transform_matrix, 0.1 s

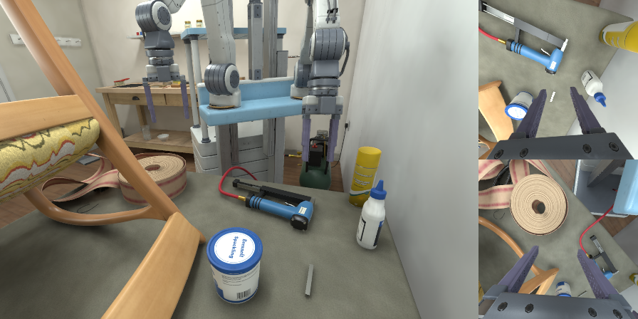R 454 -393 271, 0 0 -100, 0 100 0, 80. L 724 -82 196, 21 -13 -97, 34 94 -5, 48. Camera 1127 -414 417, -86 29 -41, 33 94 -4
right matrix: -1.000 0.000 0.000 0.454 0.000 1.000 0.000 -0.393 0.000 0.000 -1.000 0.271; gripper: 0.080
left matrix: -0.916 0.344 0.207 0.724 0.323 0.938 -0.127 -0.082 -0.238 -0.049 -0.970 0.196; gripper: 0.048

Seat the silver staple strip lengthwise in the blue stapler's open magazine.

left matrix: -0.850 0.452 0.272 0.773 0.415 0.891 -0.184 -0.117 -0.325 -0.043 -0.945 0.162; gripper: 0.043
